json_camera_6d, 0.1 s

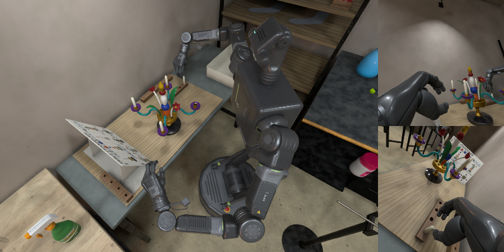R -43 -357 1378, 6 61 79, -53 69 -49, 31, tips 15 24 125, 23 70 125, 6 69 125, -10 41 66, -22 39 59. L -133 174 866, -1 -49 87, 58 70 41, 26, tips 15 -26 124, 24 -67 125, 7 -68 125, -10 -40 66, -21 -39 60. Base. Camera 1876, -4 -59 -80
{"right": {"position": [-0.043, -0.357, 1.378], "rotation": [0.845, 0.388, -0.369, -0.532, 0.688, -0.494], "gripper": 0.031, "thumb": [0.015, 0.024, 0.125], "index": [0.023, 0.070, 0.125], "middle": [0.006, 0.069, 0.125], "ring": [-0.010, 0.041, 0.066], "little": [-0.022, 0.039, 0.059]}, "left": {"position": [-0.133, 0.174, 0.866], "rotation": [0.814, -0.512, -0.276, 0.581, 0.704, 0.407], "gripper": 0.026, "thumb": [0.015, -0.026, 0.124], "index": [0.024, -0.067, 0.125], "middle": [0.007, -0.068, 0.125], "ring": [-0.010, -0.040, 0.066], "little": [-0.021, -0.039, 0.060]}, "base": [0.000, 0.000, 0.000]}

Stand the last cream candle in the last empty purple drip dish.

{"right": {"position": [-0.037, -0.357, 1.387], "rotation": [0.884, 0.349, -0.311, -0.465, 0.722, -0.513], "gripper": 0.031, "thumb": [0.015, 0.024, 0.125], "index": [0.023, 0.070, 0.125], "middle": [0.006, 0.069, 0.125], "ring": [-0.010, 0.041, 0.066], "little": [-0.021, 0.039, 0.059]}, "left": {"position": [-0.133, 0.174, 0.866], "rotation": [0.813, -0.512, -0.276, 0.581, 0.704, 0.408], "gripper": 0.026, "thumb": [0.015, -0.026, 0.124], "index": [0.024, -0.067, 0.125], "middle": [0.007, -0.068, 0.125], "ring": [-0.010, -0.040, 0.066], "little": [-0.021, -0.039, 0.060]}, "base": [0.000, 0.000, 0.000]}
